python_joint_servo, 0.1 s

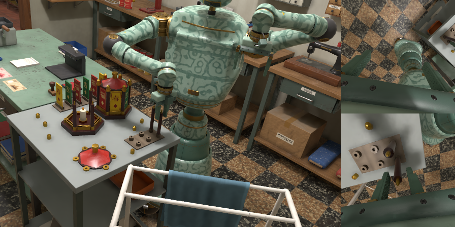R joints 84 28 -95 109 108 -100 54, 403 -83 121, 0 0 -100, -87 50 0, 35. L joints 147 54 -114 120 162 -114 99, 353 239 408, 0 0 -100, 0 -100 0, 110. Torso joints 368. Base. Camera 1612 238 852, -85 -20 -50, -30 95 13
right.servo_j([1.472, 0.488, -1.665, 1.909, 1.888, -1.751, 0.935])
right.gripper.move(0.035)
left.servo_j([2.573, 0.935, -1.982, 2.091, 2.833, -1.996, 1.723])
left.gripper.move(0.110)
torso.move(0.368)
base.move(0.000, 0.000, 0.000)

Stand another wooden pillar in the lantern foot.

right.servo_j([1.474, 0.490, -1.664, 1.911, 1.891, -1.752, 0.936])
right.gripper.move(0.000)
